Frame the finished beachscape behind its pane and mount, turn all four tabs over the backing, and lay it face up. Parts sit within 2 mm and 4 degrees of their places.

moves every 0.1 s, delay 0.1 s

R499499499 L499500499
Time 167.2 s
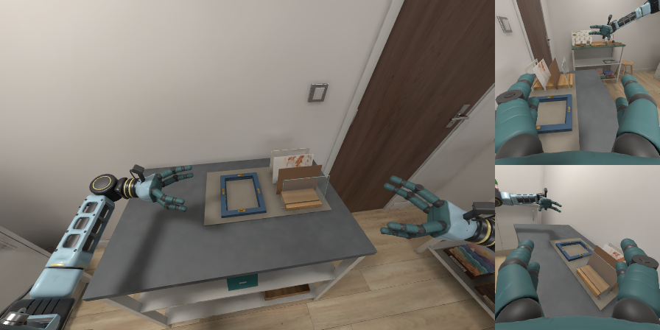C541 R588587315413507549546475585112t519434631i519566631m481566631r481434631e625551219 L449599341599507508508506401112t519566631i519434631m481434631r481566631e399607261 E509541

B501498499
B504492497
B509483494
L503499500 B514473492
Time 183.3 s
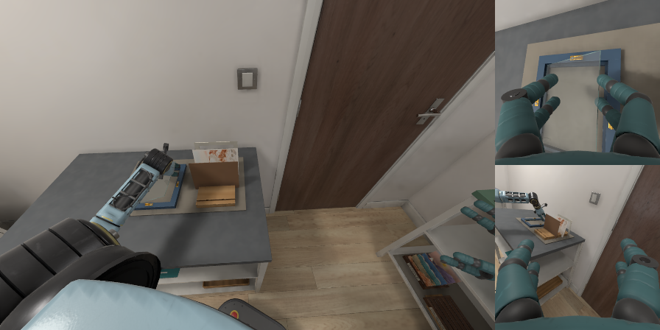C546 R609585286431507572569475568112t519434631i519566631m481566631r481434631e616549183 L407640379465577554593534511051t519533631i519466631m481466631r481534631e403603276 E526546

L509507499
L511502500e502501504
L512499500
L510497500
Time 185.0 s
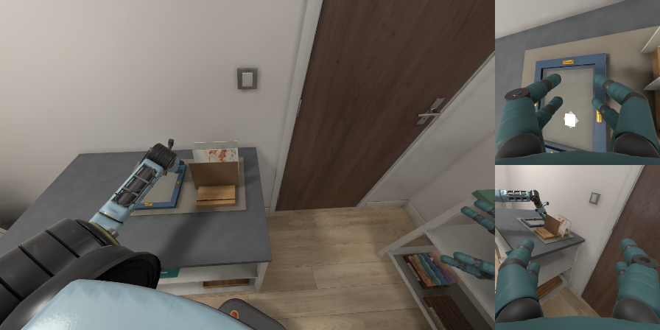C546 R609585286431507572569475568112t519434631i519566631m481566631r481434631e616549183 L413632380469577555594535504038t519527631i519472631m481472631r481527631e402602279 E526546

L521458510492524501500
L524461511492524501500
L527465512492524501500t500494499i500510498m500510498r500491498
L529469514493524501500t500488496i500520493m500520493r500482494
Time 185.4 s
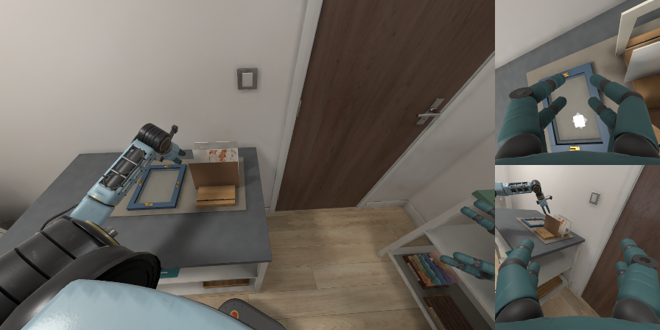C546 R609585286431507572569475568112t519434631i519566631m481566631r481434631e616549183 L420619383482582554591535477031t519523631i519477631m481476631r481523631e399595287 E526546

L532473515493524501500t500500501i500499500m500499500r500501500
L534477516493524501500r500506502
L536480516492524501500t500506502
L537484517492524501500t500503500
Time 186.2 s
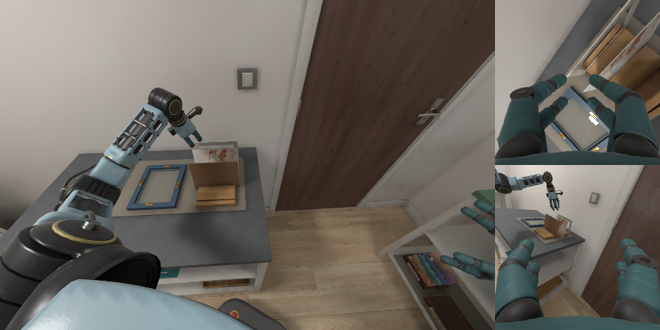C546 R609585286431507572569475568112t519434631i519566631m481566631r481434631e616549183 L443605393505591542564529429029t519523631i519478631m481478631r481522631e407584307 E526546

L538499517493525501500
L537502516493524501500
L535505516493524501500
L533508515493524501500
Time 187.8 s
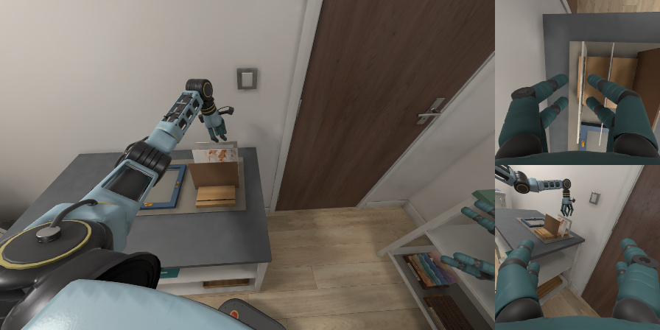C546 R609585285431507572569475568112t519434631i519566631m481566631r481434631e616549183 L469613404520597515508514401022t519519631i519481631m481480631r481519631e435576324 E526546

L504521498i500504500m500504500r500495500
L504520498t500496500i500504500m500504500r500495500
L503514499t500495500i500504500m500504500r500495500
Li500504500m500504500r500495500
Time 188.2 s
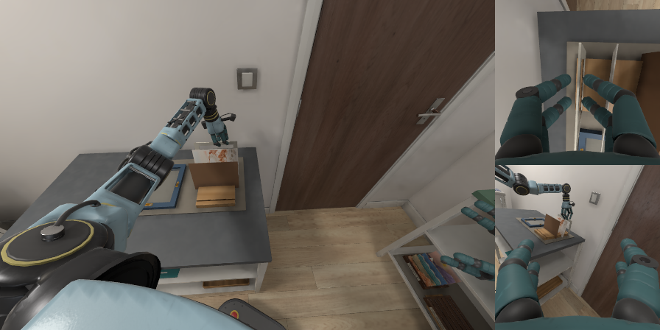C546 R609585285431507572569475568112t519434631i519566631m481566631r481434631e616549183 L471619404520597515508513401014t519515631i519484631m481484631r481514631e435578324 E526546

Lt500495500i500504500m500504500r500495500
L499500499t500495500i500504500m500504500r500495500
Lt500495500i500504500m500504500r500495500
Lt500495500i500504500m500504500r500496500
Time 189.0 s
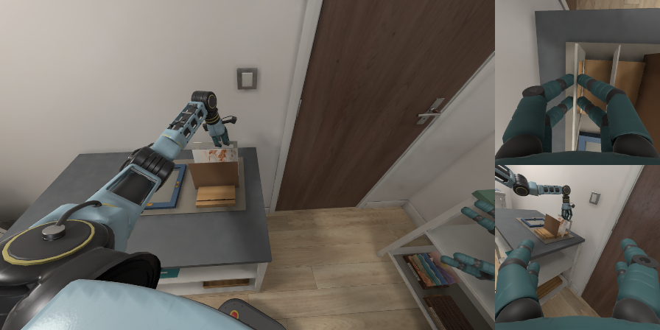C546 R609585285431507572569475568112t519434631i519566631m481566631r481434631e616549183 L471621404520597515508514401000t519506631i519491631m481491631r481506631e436579324 E526546

Li500529481m500529481r500472481
Lt500483490i500528482m500528482
Lr500473482
hold
L498494499
L498485499
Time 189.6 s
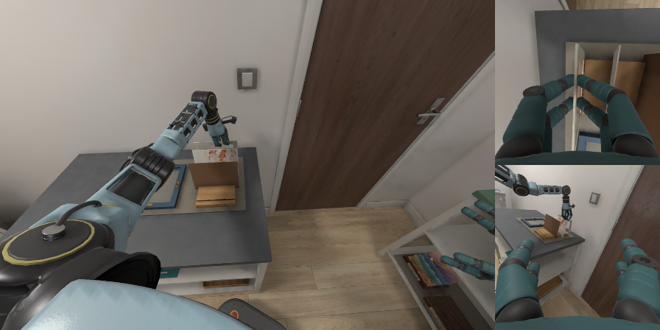C546 R609585285431507572569475568112t519434631i519566631m481566631r481434631e616549183 L471621404520597515508513401000t519505629i519492630m481492630r481504630e436578324 E526546

L493477499
L485475498
L472480498501498500500
L459488498501493500500
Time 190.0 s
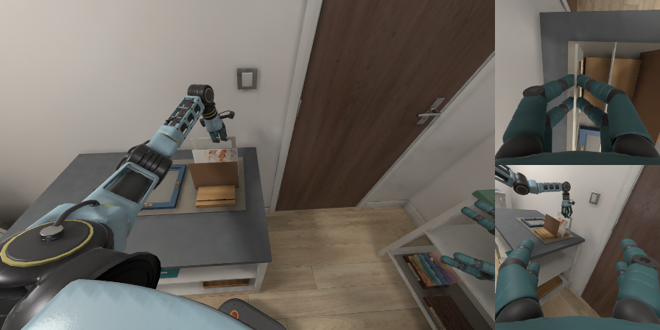C546 R609585285431507572569475568112t519434631i519566631m481566631r481434631e616549183 L467614404520597515509514401000t519505629i519492630m481492630r481504630e433577324 E526546

L452494499501487500500
L452498501502482501500
L455500502502478502500
L458500502503476502500
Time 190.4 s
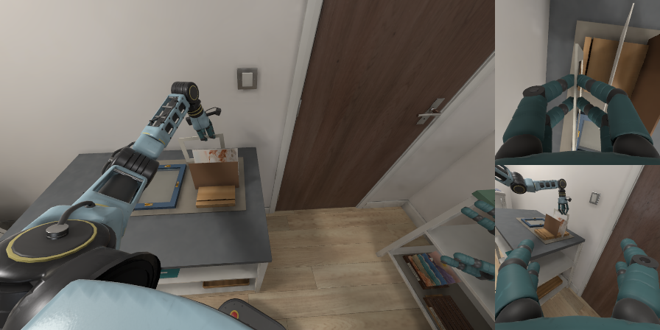C546 R609585285431507572569474568112t519434631i519566631m481566631r481434631e616549183 L453613404516597520525516405000t519505629i519492630m481492630r481504630e425578321 E526546

L460499502503475502500
L460500502503475502500
L460500500503475502500e481499491
L460500496503475502500
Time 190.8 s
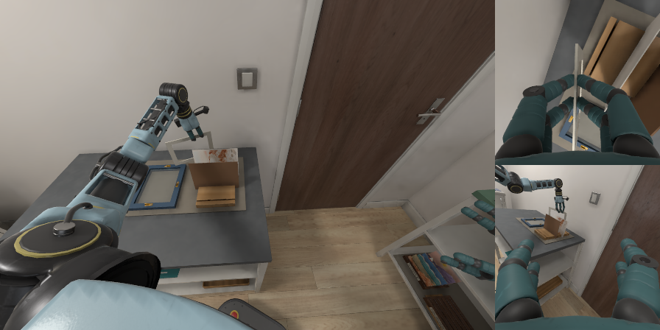C546 R609585285431507572569475568112t519434631i519566631m481566631r481434631e616549183 L441613406509596526547519414000t519505629i519492630m481492630r481504630e420578319 E526546

L460500490503475502500
L459500483503475502500
L459500478503475502500
L459500474503475502500
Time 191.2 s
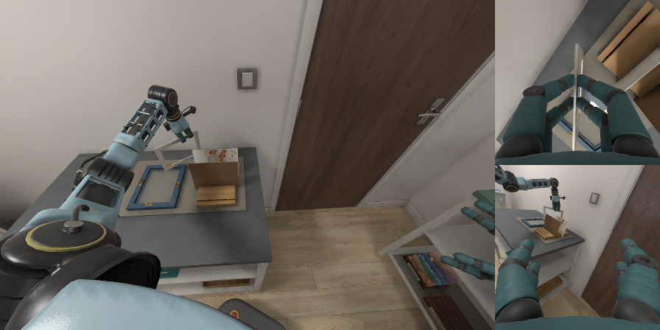C546 R609585285431507572569475568112t519434631i519566631m481566631r481434631e616549183 L428613403499595530569523431000t519505629i519492630m481492630r481504630e413579314 E526546

L459500472503475502500
L459500471503475502500t500484491i500528481m500529481
L459500471502476502500
L459500471502476502500
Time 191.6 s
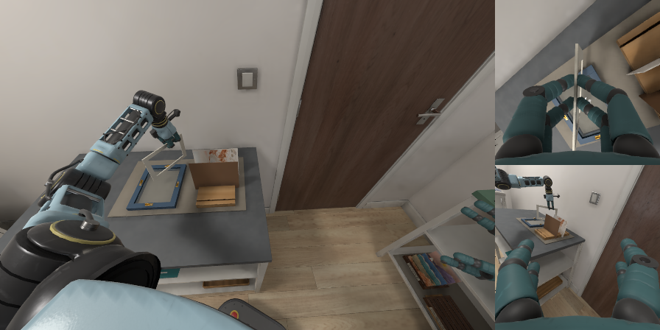C546 R609585285431507572569475568112t519434631i519566631m481566631r481434631e616549183 L415613394488594532585526454000t519505630i519492630m481492630r481504630e402579306 E526546

L458500471502476502500
L458500470503475502500
L458499470503475502500
L459500470502476502500
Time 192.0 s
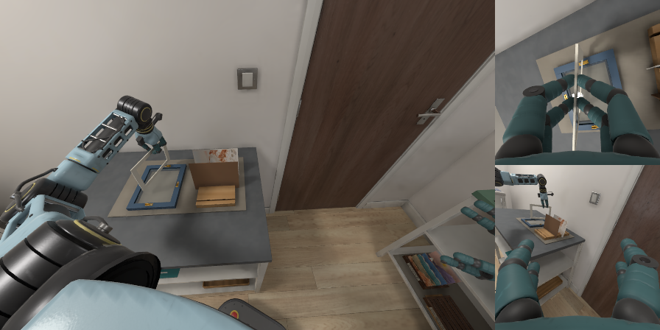C546 R609585285431507572569475568112t519434631i519566631m481566631r481434631e616549183 L401613385478593530593529479000t519505630i519492630m481492630r481504630e394578297 E526546

L466500476501480502500
L478500484
L490500492500494501500
hold
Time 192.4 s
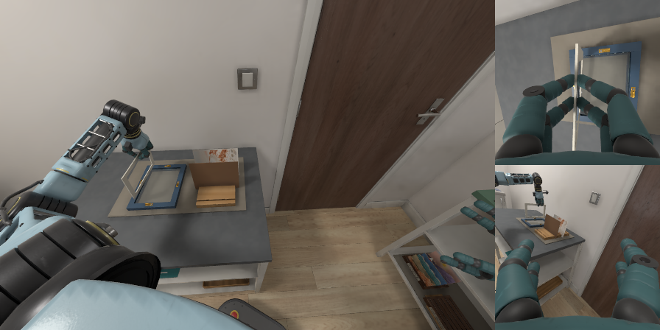C546 R609585286431507572569474568112t519434631i519566631m481566631r481434631e616549183 L391613379471592527595530499000t519505630i519492630m481492630r481504630e391580291 E526546

hold
hold
L500505499499497503500
L500511500499494504500
L500515500499493505500
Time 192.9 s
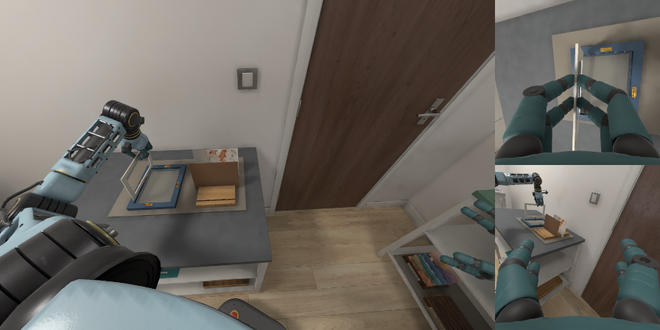C546 R609585286431507572569474568112t519434631i519566631m481566631r481434631e616549183 L391614378469592526595532501000t519505630i519492630m481492630r481504630e392580291 E526546

L499515500500493504500
L499511498500495504500
L500507497500497503500
L501504497500498503500
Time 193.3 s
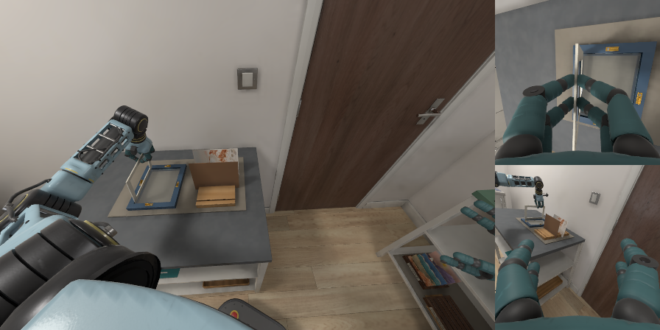C546 R609585286431507572569475568112t519434631i519566631m481566631r481434631e616549183 L390618378464590523593536507000t519505630i519492630m481492630r481504630e392580292 E526546

L501503498499499503500
L501504500497499502500
L500504503496499501500
L499504503
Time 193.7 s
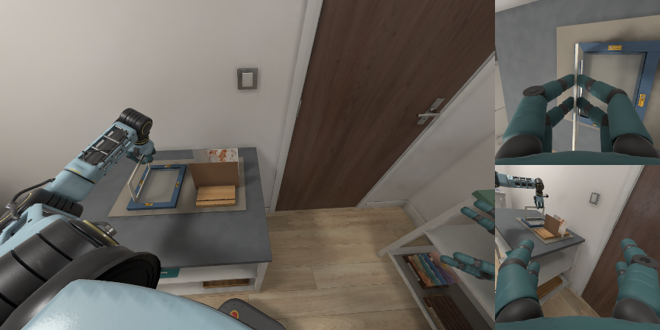C546 R609585286431507572569475568112t519434631i519566631m481566631r481434631e616549183 L391620378460589520592539508000t519505630i519492630m481492630r481504630e393580294 E526546

L498503502498499500500
L497502501
L497501500
hold
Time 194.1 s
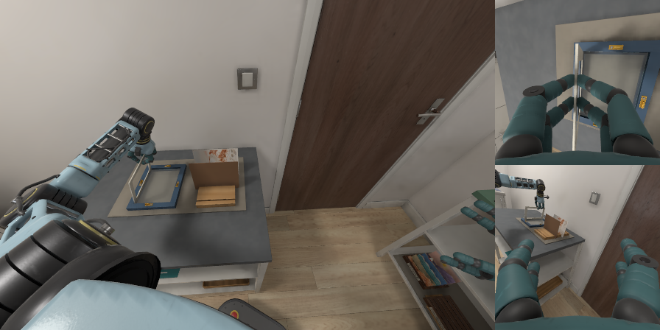C546 R609585285431507572569475568112t519434631i519566631m481566631r481434631e616549183 L390621379460590518591540508000t519505630i519492630m481492630r481504630e394580295 E526546

hold
L499499499
Lt500485492i500528481m500529480r500474483
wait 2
L501500499t500492496i500515492m500516491r500486492
L502500499500500501500t500499500i500499500m500500501r500499500
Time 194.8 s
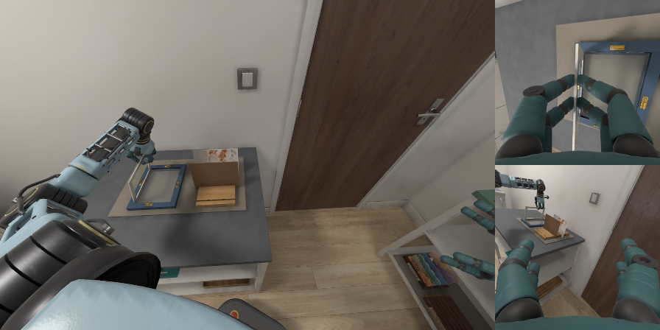C546 R609585286431507572569475568112t519434631i519566631m481566631r481434631e616549183 L390621379460590518592540508000t519505630i519492630m481492630r481505630e394580295 E526546

L503500499500500502500t500502500i500498500m500498500r500502500
L504501499t500504500i500496500m500496500r500504500
L505501499500500500500t500512500i500490500m500490499r500513500
L507502499500500497500t500524500i500477500m500477500r500526500e501500502
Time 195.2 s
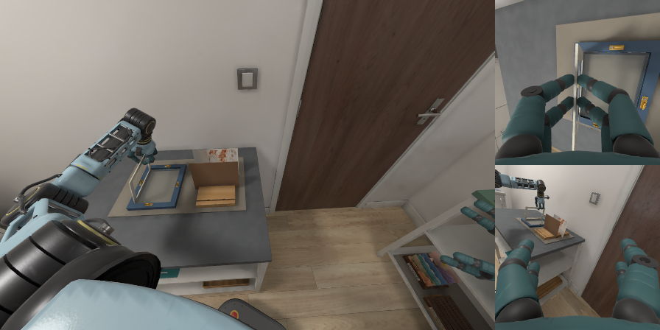C546 R609585286431507572569475568112t519434631i519566631m481566631r481434631e616549183 L390622379458589518591541508002t519508630i519489631m481489631r481507631e394580296 E526546

L509501499500500494500t500523500r500524500e501500501
L513503500500500493500t500516500i500485500r500517500
L519510500501500494500t500507501
L525519501
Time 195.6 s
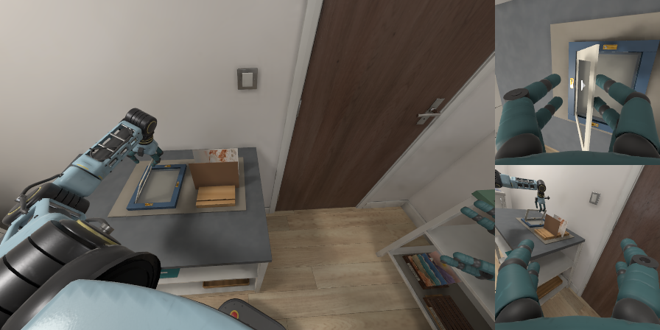C546 R609586286431507572569474568112t519434631i519566631m481566631r481434631e616549183 L394623380463591518593536508049t519533630i519468631m481468631r481532631e395581296 E526546

L528529501
L528537501
L525542500
L520542500500500500500
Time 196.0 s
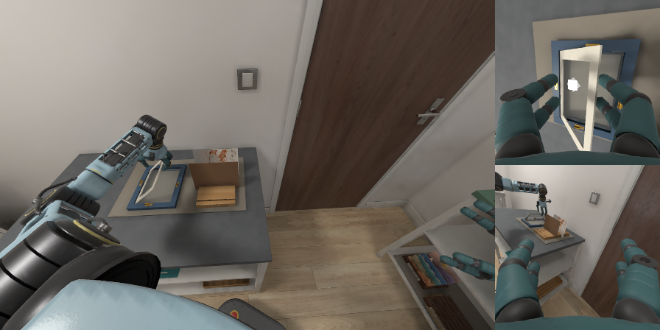C546 R609586286431507572569475568112t519434631i519566631m481566631r481434631e616549183 L402631380465592518594534508052t519534631i519466631m481466631r481534631e398585297 E526546

L514537499
L510528499
L509517499
L510508500
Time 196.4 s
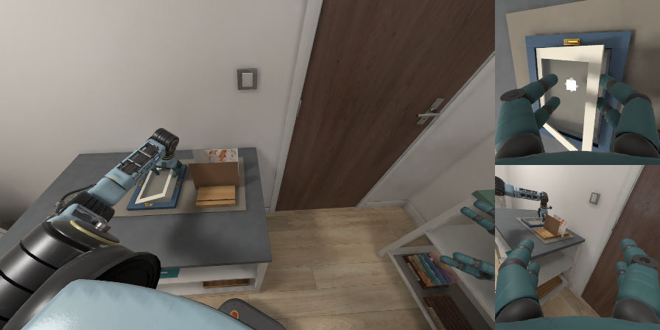C546 R609586285431507572569475568112t519434631i519566631m481566631r481434631e616549183 L407643380465592518594534508052t519535631i519466631m481466631r481534631e403591298 E526546

L511502500
L512500500
L510497500
L507493499
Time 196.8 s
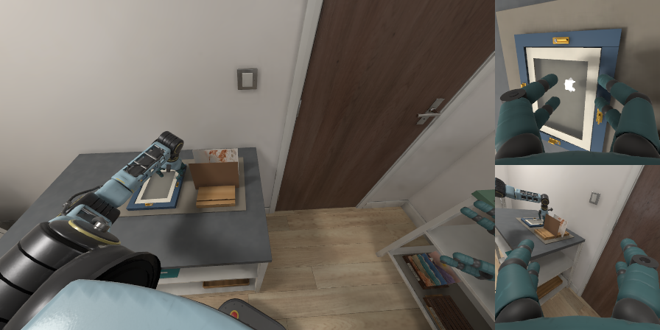C546 R609586285431507572569475568112t519434631i519566631m481566631r481434631e616549183 L411645380465592518594534508052t519534631i519466631m481466631r481534631e405592298 E526546

L502483499
L499475499e493490503
L497477499
hold
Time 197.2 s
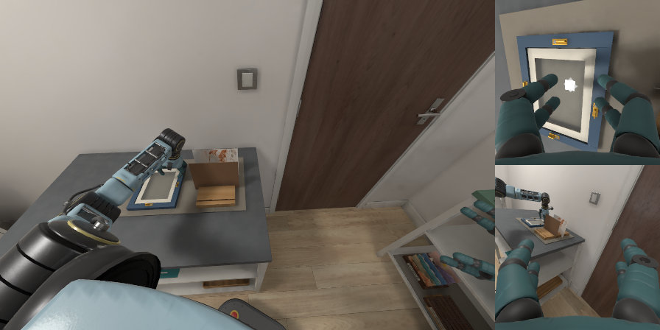C546 R609586285431507572569475568112t519434631i519566631m481566631r481434631e616549183 L412641380465592518594534508052t519534631i519466631m481466631r481534631e404591299 E526546

hold
hold
hold
L503484500501507498500t500495499i500505500m500505500r500495500
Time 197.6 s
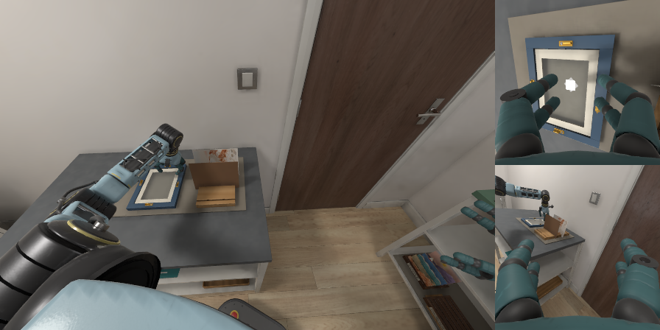C546 R609585285431507572569475568112t519434631i519566631m481566631r481434631e616549183 L412637380465592518594534508052t519534631i519466631m481466631r481534631e403589299 E526546

L507468501502514496500
L512457501503520494500t500495500r500495500
L515455502503523493500t500495500i500505500m500505500r500495500
L518458503503524493500t500496500i500505500m500505500r500495500
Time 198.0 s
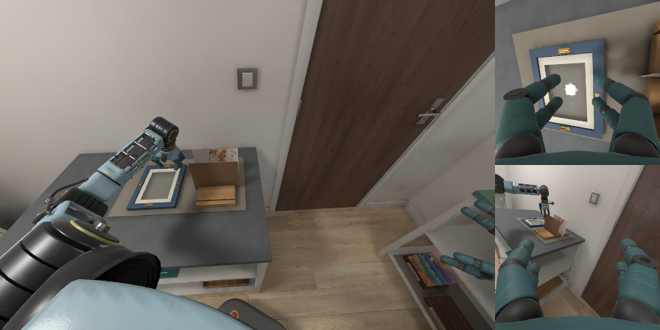C546 R609585285431507572569475568112t519434631i519566631m481566631r481434631e616549183 L415628381472593525595530495043t519529631i519470631m481470631r481529631e400587298 E526546

L520461505503524493500t500495499i500508499m500508499r500492499
L523465505503523494500t500498500i500502500m500502500r500498500
L525469506503523493500t500495499i500508498m500508498r500492498
L527472506503523493500t500500501i500499501m500499501r500501501
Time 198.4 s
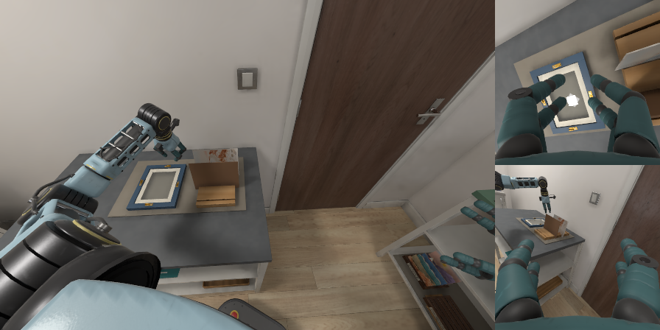C546 R609585286431507572569475568112t519434631i519566631m481566631r481434631e616549183 L422616383486593533593524471032t519525630i519476631m481476631r481524631e397583297 E526546

L528475507504523493500
L530479507504523493500t500502501r500504501
L532482508504524493500i500498500
L533486508503524493500m500499500
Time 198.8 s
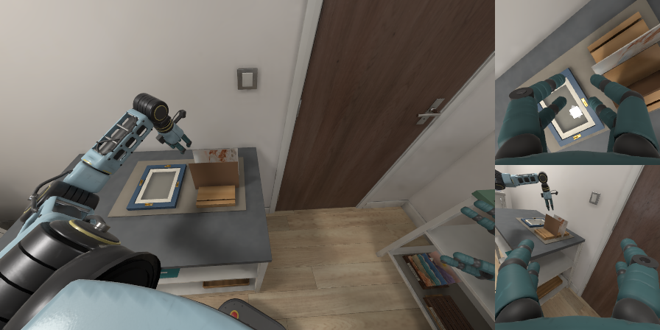C546 R609585286431507572569475568112t519434631i519566631m481566631r481434631e616549183 L431608386503592538584519449032t519525631i519476631m481476631r481524631e397582299 E526546

L533489508503524493500
L533492508503523493500
L533494508504523493500
L533497508504523493500
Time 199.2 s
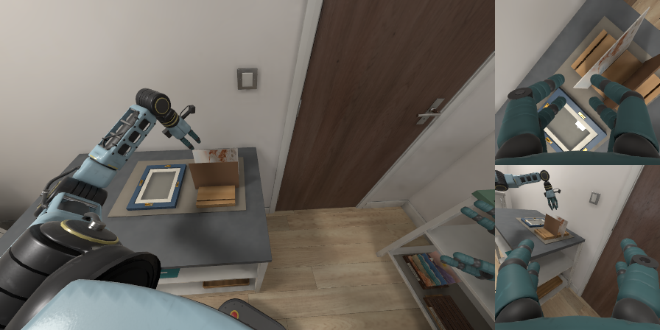C546 R609585285431507572569475568112t519434631i519566631m481566631r481434631e616549183 L444605389522590538566515427033t519525631i519475631m481475631r481525631e401583303 E526546

L533499508504523493500
L531502508504523493500
L531504508504524493500
L529507508504524493500
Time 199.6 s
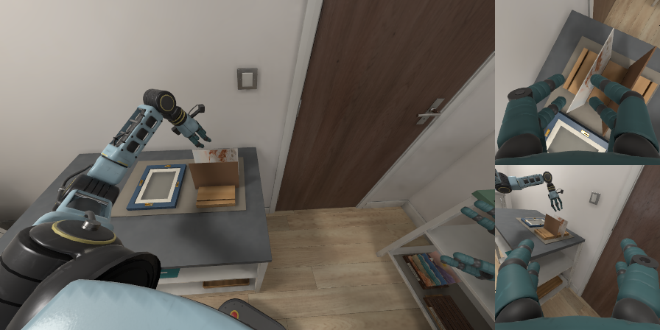C546 R609585285431507572569475568112t519434631i519566631m481566631r481434631e616549183 L454605391536587535549514414033t519525631i519475631m481475631r481525631e405584306 E526546

L528510507503524494500
L526512506503523493500
L523512506503522494500
L516509504503516495500
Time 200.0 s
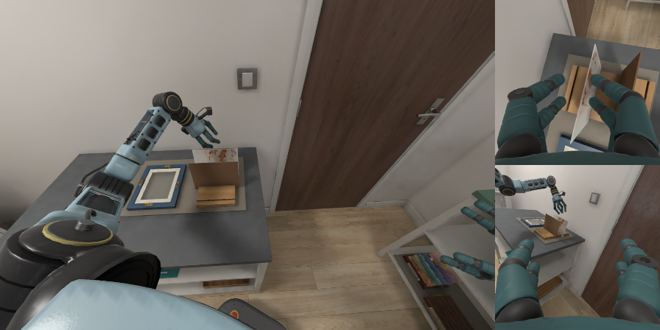C546 R609585285431507572569475568112t519434631i519566631m481566631r481434631e616549183 L464608394551582524523514404033t519525631i519475631m481475631r481525631e413586311 E526546

hold
hold
hold
hold
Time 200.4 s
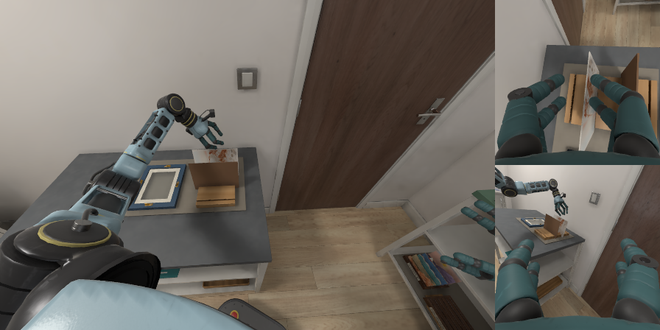C546 R609585285431507572569475568112t519434631i519566631m481566631r481434631e616549183 L466610394555580522516516402033t519525631i519475631m481475631r481525631e415586312 E526546

hold
L502510497t500495500i500505500m500505500r500495500
L505520495
L507528493t500494500m500505500r500495500
L508529493t500494500i500505500m500505500r500494500
